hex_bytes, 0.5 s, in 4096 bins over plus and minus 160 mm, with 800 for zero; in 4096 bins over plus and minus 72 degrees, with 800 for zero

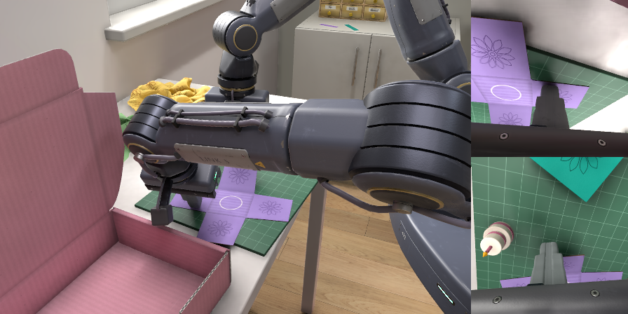R -5 404 705, -1 100 -6, 97 0 -24, 0. L -80 434 589, 11 86 49, -97 0 23, 0. Base. Camera 1236, -1 51 86, 100 2 0

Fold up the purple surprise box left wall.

49A9068877FC6607FEFFF8068027FF800800800FFC802804801
